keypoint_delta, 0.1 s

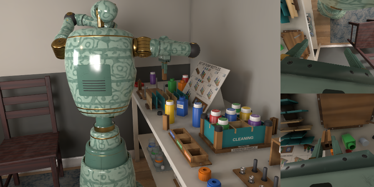R 163 328 1742, 0 100 0, -31 0 95, 25. L -195 206 1639, 0 100 0, -100 0 9, 110. Base. Camera 1325, -1 27 96, 100 4 0

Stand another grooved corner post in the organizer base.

R495507496491499524511499477 L500500500500500501500500501 B500500500
